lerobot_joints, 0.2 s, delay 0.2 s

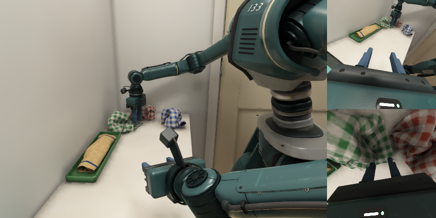R joints 52 39 -62 70 62 -82 42, 527 -303 813, 0 -1 -100, -29 -96 1, 35. L joints -39 74 -1 115 161 -31 -117, 343 247 922, 47 -83 -32, -87 -49 -1, 50. Torso joints 448. Base. Camera 278 683 1208, 11 -94 -32, -99 -12 0
{"right_j1.pos": 51.5, "right_j2.pos": 39.3, "right_j3.pos": -61.9, "right_j4.pos": 69.9, "right_j5.pos": 62.0, "right_j6.pos": -81.9, "right_j7.pos": 42.4, "right_grip.pos": 32, "left_j1.pos": -38.5, "left_j2.pos": 74.4, "left_j3.pos": -1.5, "left_j4.pos": 115.4, "left_j5.pos": 161.0, "left_j6.pos": -30.9, "left_j7.pos": -117.1, "left_grip.pos": 46, "t1.pos": 447.9, "forward.pos": 0.0, "left.pos": 0.0, "turn_left.pos": 0.0}

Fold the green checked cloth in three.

{"right_j1.pos": 50.6, "right_j2.pos": 39.3, "right_j3.pos": -62.2, "right_j4.pos": 68.1, "right_j5.pos": 62.0, "right_j6.pos": -79.9, "right_j7.pos": 37.7, "right_grip.pos": 32, "left_j1.pos": -38.5, "left_j2.pos": 74.4, "left_j3.pos": -1.5, "left_j4.pos": 115.4, "left_j5.pos": 161.0, "left_j6.pos": -30.9, "left_j7.pos": -117.1, "left_grip.pos": 46, "t1.pos": 448.0, "forward.pos": 0.0, "left.pos": 0.0, "turn_left.pos": 0.0}
